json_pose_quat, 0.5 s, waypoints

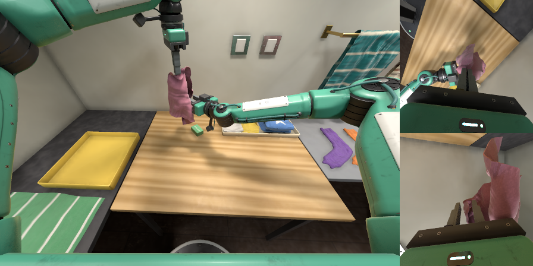R 708 39 1020, 77 63 -9, -63 78 1, 27. L 645 82 1168, 0 0 -100, 93 36 0, 2. Base. Head 0 43. Camera 139 0 1334, 73 0 -69, 0 -100 0
{"right": {"position": [0.708, 0.039, 1.020], "rotation": [0.633, -0.244, 0.698, 0.228], "gripper": 0.027}, "left": {"position": [0.645, 0.082, 1.168], "rotation": [0.001, 0.565, 0.825, -0.002], "gripper": 0.002}, "base": [0.000, 0.000, 0.000], "head": [0.001, 0.752]}

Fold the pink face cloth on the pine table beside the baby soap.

{"right": {"position": [0.708, 0.043, 1.019], "rotation": [0.633, -0.243, 0.699, 0.227], "gripper": 0.010}, "left": {"gripper": 0.001}, "base": [0.000, 0.001, 0.000]}
